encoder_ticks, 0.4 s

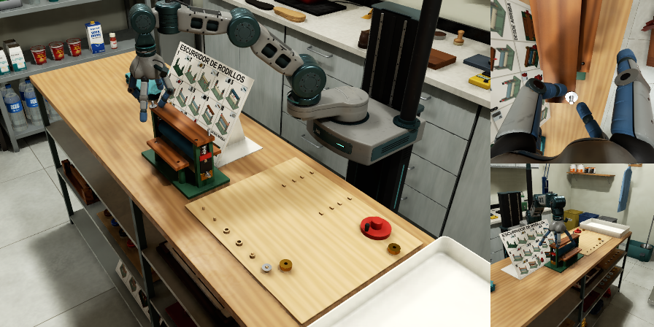R joints 19 7 43 46 -6 92 21, 658 -266 193, 0 0 -100, 75 -66 0, 32, tips 0 -26 156, 106 0 152, 0 25 156, -106 0 151. Torso joints 590. Base. Camera 1209 986 875, -48 -67 -56, -81 59 0
2267,2131,2533,2568,1974,3091,2289,32,0,-26,156,106,0,152,0,25,156,-106,0,151,590,0,0,2048

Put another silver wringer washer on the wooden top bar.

2234,2138,2447,2646,2048,3056,2233,38,0,-28,157,123,0,139,0,28,157,-123,0,139,590,0,0,2048
